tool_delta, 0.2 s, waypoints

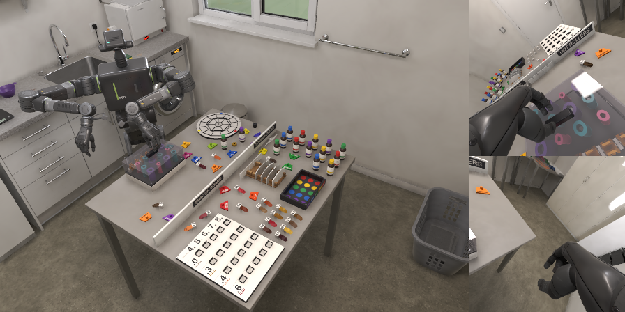R -817 1156 1493, 1 100 0, -24 0 -97, 12, tips 15 27 124, 15 66 125, 6 43 74, -10 40 66, -21 39 60. L -491 1151 1505, 0 100 0, -83 0 56, 21, tips 15 -29 124, 24 -65 126, 7 -64 125, -10 -41 58, -22 -40 53. Base. Camera 1313, -4 63 77, 100 6 0

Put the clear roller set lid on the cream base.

R501500500500500500499t500501500i500499500m500500500r500500499l500500500 L418474487500500510499t500499500i500500500m500501500r500500506l500500505 B500500500
